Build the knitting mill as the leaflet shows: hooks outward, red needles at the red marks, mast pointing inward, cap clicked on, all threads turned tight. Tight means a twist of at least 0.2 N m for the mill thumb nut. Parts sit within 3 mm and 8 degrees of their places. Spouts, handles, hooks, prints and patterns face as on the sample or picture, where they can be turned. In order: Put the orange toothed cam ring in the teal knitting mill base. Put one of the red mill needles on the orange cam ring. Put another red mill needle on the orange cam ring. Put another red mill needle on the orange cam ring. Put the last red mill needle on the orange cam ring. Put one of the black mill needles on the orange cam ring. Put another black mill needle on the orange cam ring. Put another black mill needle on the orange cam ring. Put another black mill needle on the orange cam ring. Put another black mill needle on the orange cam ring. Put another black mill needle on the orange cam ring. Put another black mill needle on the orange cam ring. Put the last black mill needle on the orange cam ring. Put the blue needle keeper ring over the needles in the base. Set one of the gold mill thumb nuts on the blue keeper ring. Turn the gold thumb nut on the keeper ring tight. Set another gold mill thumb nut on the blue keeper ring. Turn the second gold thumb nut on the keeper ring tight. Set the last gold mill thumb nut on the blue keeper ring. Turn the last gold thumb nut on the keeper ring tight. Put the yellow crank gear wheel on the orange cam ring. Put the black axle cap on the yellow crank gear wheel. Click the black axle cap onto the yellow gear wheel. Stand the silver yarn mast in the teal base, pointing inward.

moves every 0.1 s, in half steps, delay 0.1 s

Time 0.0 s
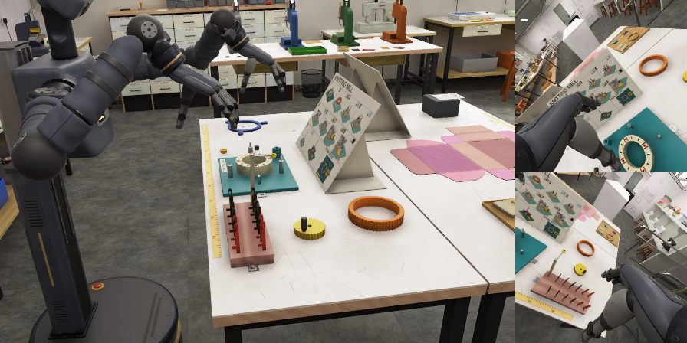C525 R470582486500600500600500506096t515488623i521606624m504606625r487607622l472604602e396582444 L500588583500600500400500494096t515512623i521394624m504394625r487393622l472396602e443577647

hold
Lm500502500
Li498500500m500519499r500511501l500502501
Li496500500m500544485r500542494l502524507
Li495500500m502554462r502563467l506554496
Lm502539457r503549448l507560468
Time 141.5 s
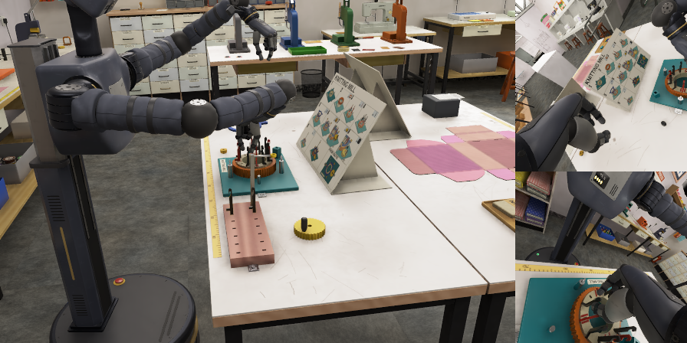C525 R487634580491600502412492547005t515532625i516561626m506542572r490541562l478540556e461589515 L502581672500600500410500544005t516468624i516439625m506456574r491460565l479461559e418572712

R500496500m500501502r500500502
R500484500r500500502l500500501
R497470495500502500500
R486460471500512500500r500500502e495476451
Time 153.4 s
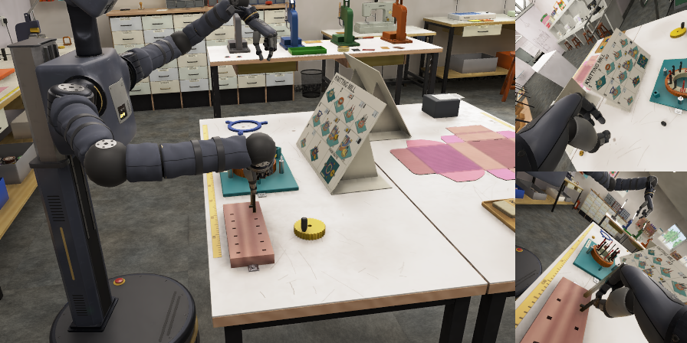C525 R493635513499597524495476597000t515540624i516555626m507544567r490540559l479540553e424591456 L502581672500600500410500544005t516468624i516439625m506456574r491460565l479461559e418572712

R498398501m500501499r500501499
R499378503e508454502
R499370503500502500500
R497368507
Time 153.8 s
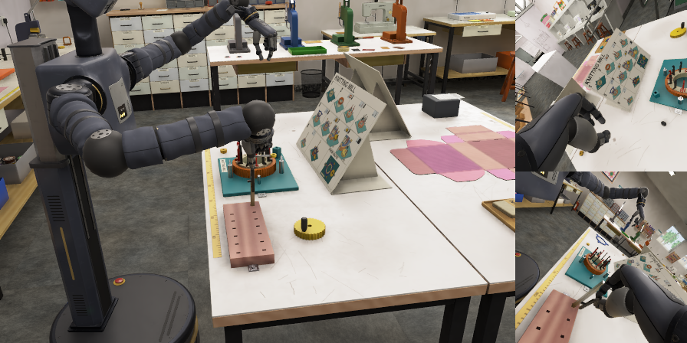C525 R493614513499597524495476597000t515540624i516555626m507545565r490542558l479541552e424585456 L502581672500600500410500544005t516468624i516439625m506456574r491460565l479461559e418572712

R494370513498504501500
R491372523498508501500e517446515
R484382539498514501500e508444512
R470418572497524499500
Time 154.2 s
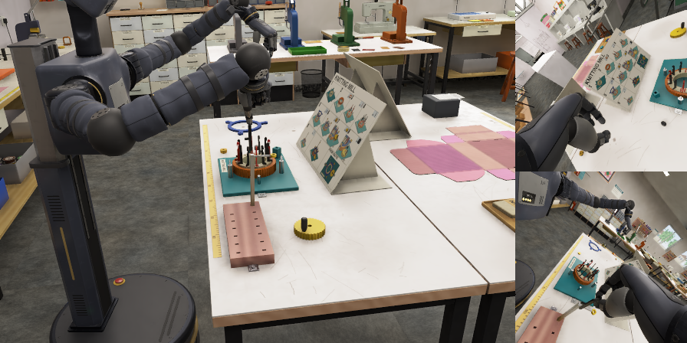C525 R492586516500597523499477597000t515540624i516555626m507545565r490542558l479541552e428574459 L502581672500600500410500544005t516468624i516439625m506456574r491460565l479461559e418572712

R457460603496536500500
R452486618494542502500
R455498623494544502500e496466505
R464502630496544500500e511450521
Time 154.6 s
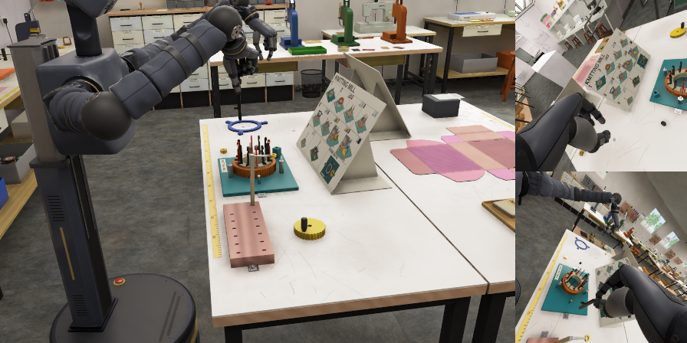C525 R484574536504598519522481596000t515540624i516555626m507545565r490542558l479541552e426567459 L502581672500600500410500544005t516468624i516439625m506456574r491460565l479461559e418572711

R474502633497544502500
R487502636495546503500
R499502636495546503500
R511500636497544502500e551416610
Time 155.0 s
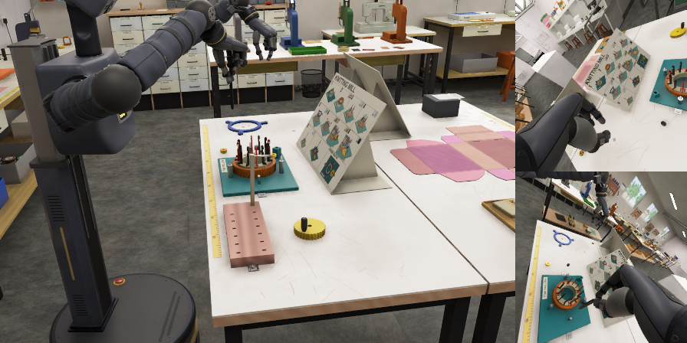C525 R478574564508599512553486584000t515540624i516555626m507545565r490542558l479541552e432554468 L502581672500600500410500544005t516468624i516439625m506456574r491460565l479461559e418572712

R517506631498544504500e545420626
R518530617498540504500e540446622
R516562596497532502500e535474606
R514596562498522501500e533504574
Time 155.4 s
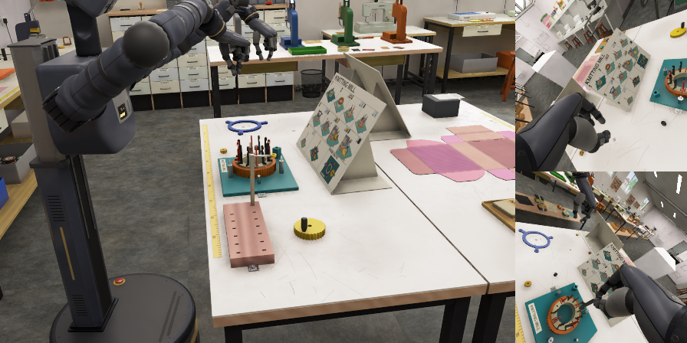C525 R481577591507600506576490564000t515540624i516555626m507545565r490542558l479541552e442539493 L502581672500600500410500544005t516468624i516439625m506456574r491460565l479461559e418572712

R507622533500514500500e534530542
R504632514e534544523
R502630506501502502500e533552519
R499618503e530554514
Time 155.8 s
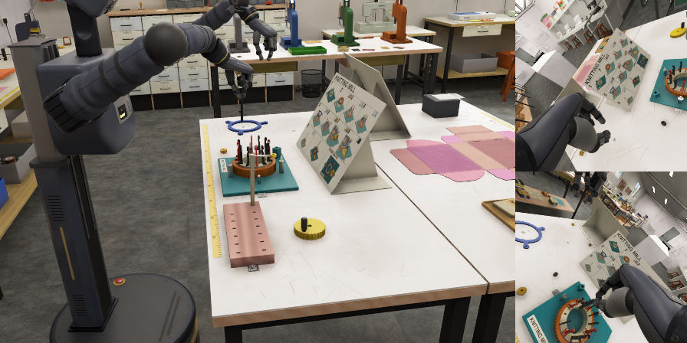C525 R483601601508600504583491555000t515540624i516555626m507545565r490542558l479541552e450543505 L502581672500600500410500544005t516468624i516439625m506456574r491460565l479461559e418572712

R499600503e525550510
R498570501e517538508
R499542498e510524505
R499518498
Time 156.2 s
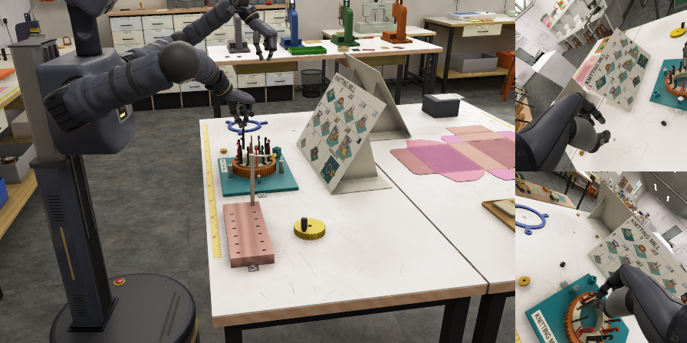C525 R483622602507600504583492554000t515540624i516555626m507545565r490542558l479541552e455554508 L502581672500600500410500544005t516468624i516439625m506456574r491460565l479461559e418572712

R500504500
hold
Rt502508498r499501499
hold
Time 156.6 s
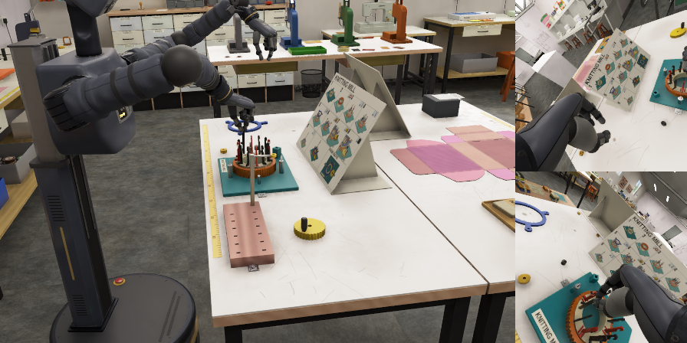C525 R483625601507600504584492554000t515540624i516555626m507545565r490542558l479541552e456555508 L502581672500600500410500544005t516468624i516439625m506456574r491460565l479461559e418572712

hold
hold
R501504497501502494500
R501510497502502492500
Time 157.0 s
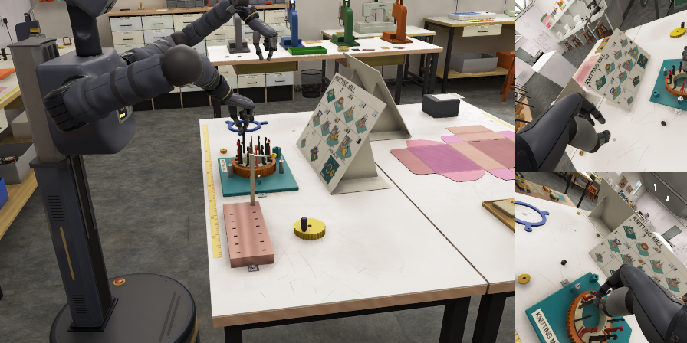C525 R483625601507600505584491554000t515540625i516555626m507545565r490542557l479541552e456555508 L502581672500600500410500544005t516468624i516439625m506456574r491460565l479461559e418572712

R501514497
R499512498502500499500
R500508500
hold
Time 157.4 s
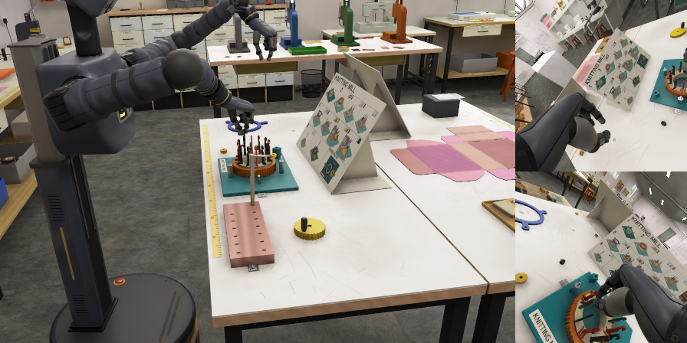C525 R483627601510599506584488554000t515540625i516555626m507545565r490542557l479541552e456557508 L502581672500600500410500544005t516468624i516439625m506456574r491460565l479461559e418572712

R500500500
hold
hold
R500512500
R500524500
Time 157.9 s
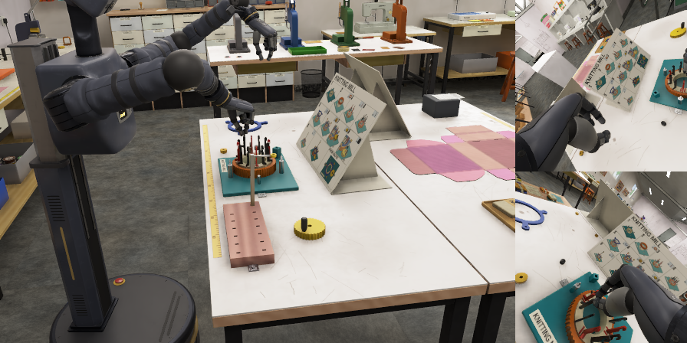C525 R483628601511599506584488554000t515540625i516555626m507545565r490542557l479541552e456557508 L502581672500600500410500544005t516468624i516439625m506456574r491460565l479461559e418572712

R500530500
R500526500
R499516498
hold
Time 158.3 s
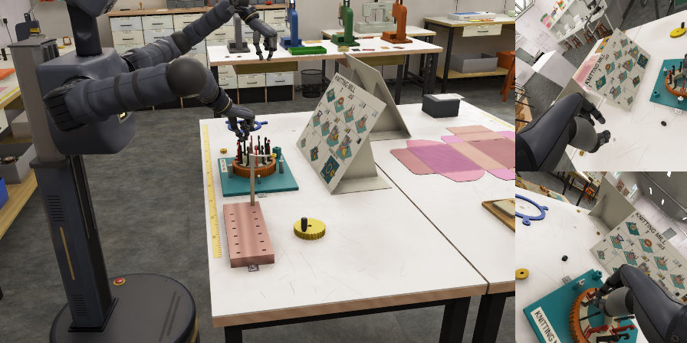C525 R483634601510599506584488554000t515540625i516555626m507545565r490542557l479541552e458561508 L502581672500600500410500544005t516468624i516439625m506456574r491460565l479461559e418572712

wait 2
Rt501506498i501495498
Rt500502499i500498499
Rt500499500i500501500
Rt500498500i500502500
Rt500497500i499503500
Rt500496500i499504500
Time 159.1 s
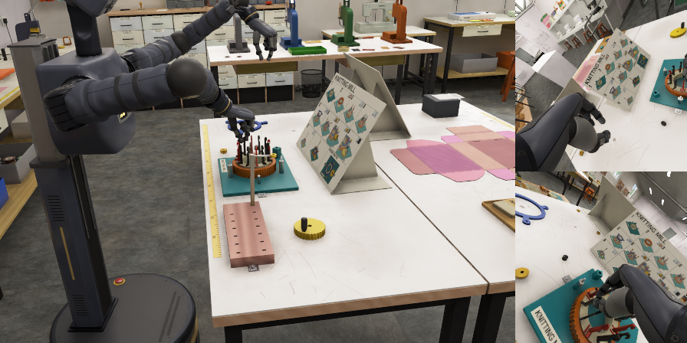C525 R483634601511599506584488554000t515539625i516556626m507545565r490542557l479541552e458562508 L502581672500600500410500544005t516468624i516439625m506456574r491460565l479461559e418572712

Rt500494500i499505500m500500502r500500503l500498502
Rt500496500i500503500m500499507r500500504l501498503
Ri500501500r500499503l500499506
Rm499501504r500500502
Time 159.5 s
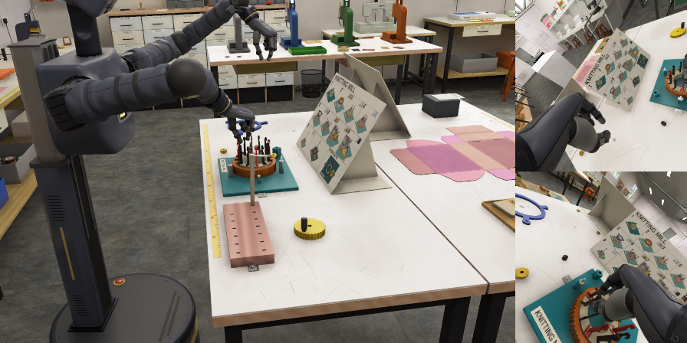C525 R483634601511599506584488554005t515533625i515561625m507544568r490542560l479539554e458562508 L502581672500600500410500544005t516468624i516439625m506456574r491460565l479461559e418572712

Rm499500502r500500502
Rm500500502r500500502
R500496500r500500502l501500501
R500484500r500500502e495482503
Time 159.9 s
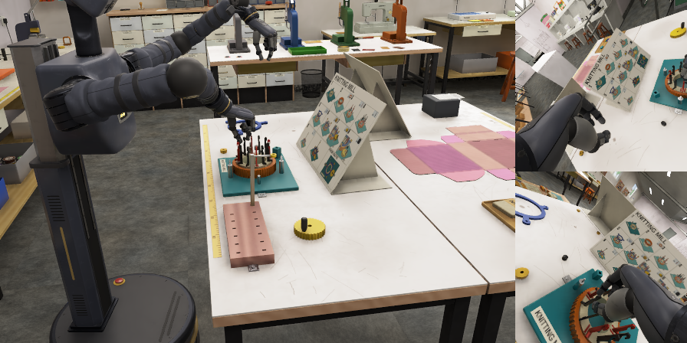C525 R483634601511599506584488554005t515533625i516561625m506544572r490542563l478540559e458562508 L502581672500600500410500544005t516468624i516439625m506456574r491460565l479461559e418572712

R501470494m500499501
R507450474500502500500r500499501
R517436449498502501500r500499501
R528436421499504503500
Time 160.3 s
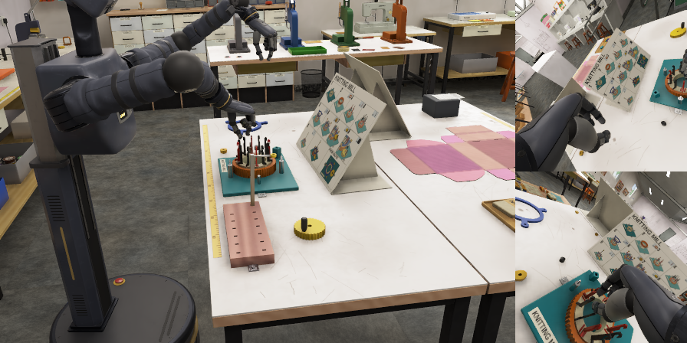C525 R484628599511599506584488553004t515533625i516561625m506543574r490542565l479539559e456557505 L502581672500600500410500544005t516468624i516439625m506456574r491460565l479461559e418572712

R534446400499504503500r500499501e453470416
R536452394498504504500
R536454394498504504500
R535454392498504504500
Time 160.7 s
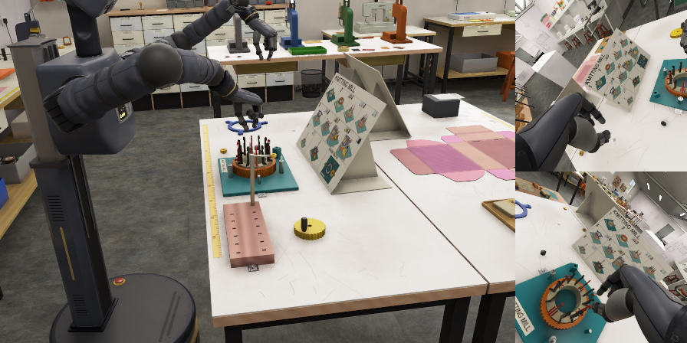C525 R491615579509600504586490551004t515533625i516561625m506543574r490540566l479539559e446551488 L502581672500600500410500544005t516468624i516439625m506456574r491460565l479461559e418572712

R534454393498504504500
R528454392499504503500e443498437
R523454391498504501500e443504441
R517452389497504502500e447512446
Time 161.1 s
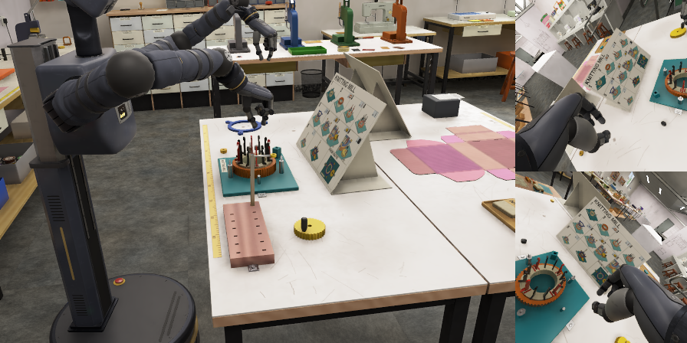C525 R498605555506600504587493548004t515533625i516561625m506543574r490540566l479539559e434551472 L502581672500600500410500544005t516468624i516439625m506456574r491460565l479461559e418572712

R513452387498504504500e445510452
R506454387498504504500
R502454387498504504500
R497454388498506504500
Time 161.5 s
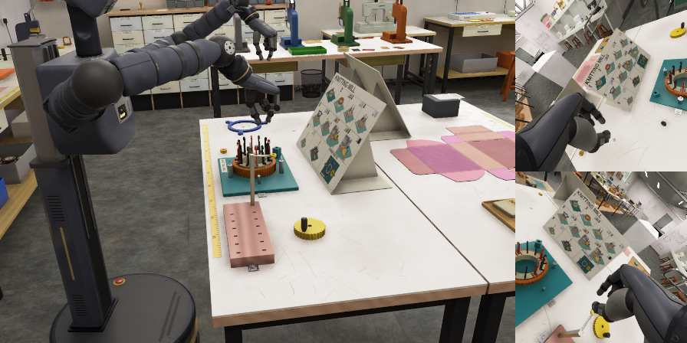C525 R501595531505600502589495545004t515533625i516561625m506543574r490540566l479539559e422554460 L502581672500600500410500544005t516468624i516439625m506456574r491460565l479461559e418572712

R493454388
R490454388498504504500e456508476
R491456389498504504500
R490464395498504504500
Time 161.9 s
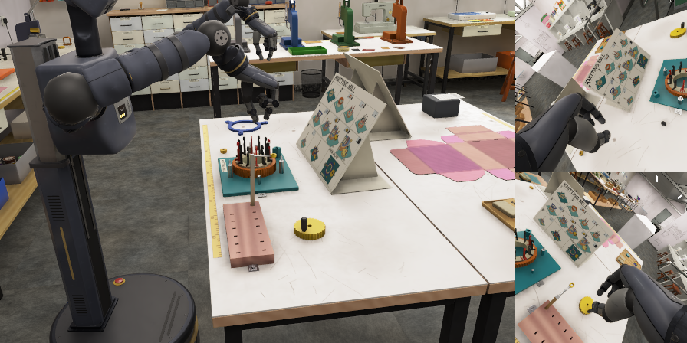C525 R499585506502600501591497542004t515533625i516561625m506543574r490540566l479539559e412557453 L502581672500600500410500544005t516468624i516439625m506456574r491460565l479461559e418572712

R492476406498504504500
R496494434
R496510464498502501500
R499512487
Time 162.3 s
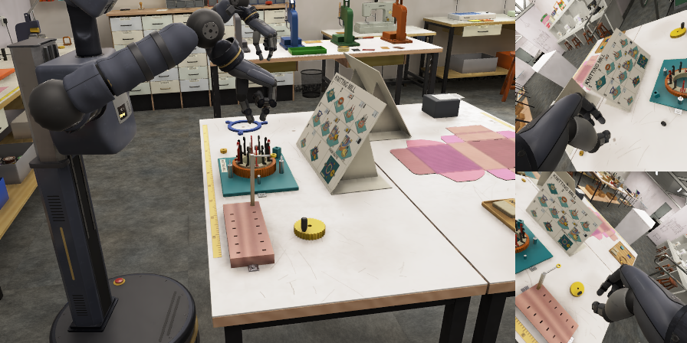C525 R497580486500600501592500540004t515533625i516561625m506543574r490540566l479539559e406560450 L502581672500600500410500544005t516468624i516439625m506456574r491460565l479461559e418572712

hold
hold
hold
Li500499500
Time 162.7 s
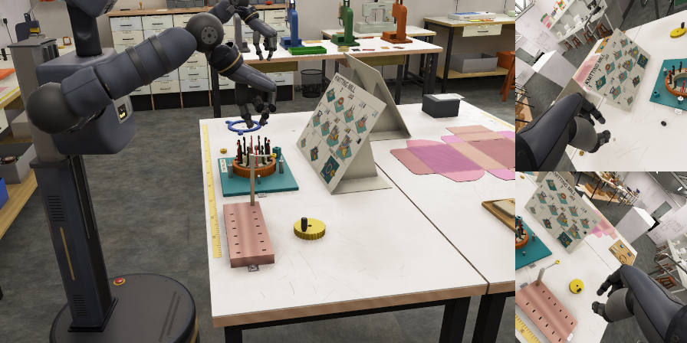C525 R497581485500600500592500540004t515533625i516561625m506543574r490540566l479539559e406561450 L502581672500600500410500544005t516468624i516439625m506456574r491460565l479461559e418572712

Lt499504502i499493502
Lt499518503i499481503
Lt500528502i499473502
Lt500536497i499467497
Lt501527496i501479497
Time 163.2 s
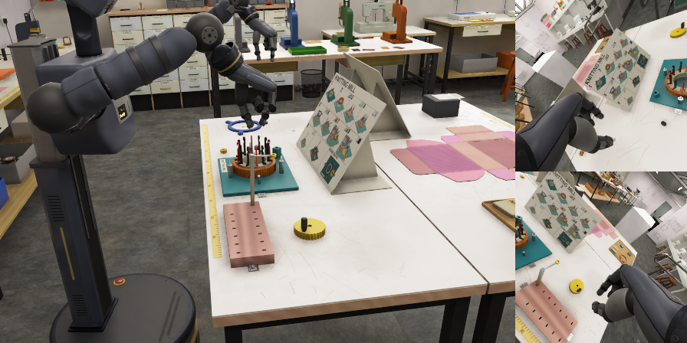C525 R497581485500600500592500540004t515533625i516561625m506543574r490540566l479539559e406561450 L502581672500600500410500544031t515485627i515420629m506456574r491460565l479461559e418572712

Lt500516497i501487497
Li501493498
hold
L498500501500502500500t500496501i499505501
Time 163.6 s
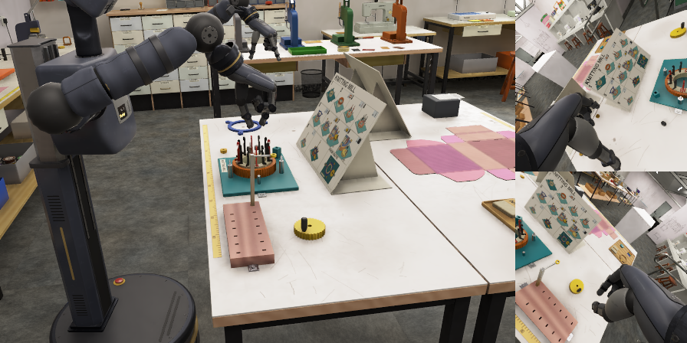C525 R497581485500600500592500540004t515533625i516561625m506543574r490540566l479539559e406561450 L502581672500600500410500544070t515512623i516396624m506456574r491460565l479461559e418572712

L495496503500508500500t500488501i499512501
L488498510500520500500t500485500i500512501
L476520518500538500500t500487496i500511494
L466548524500554500500t500490491i500512487
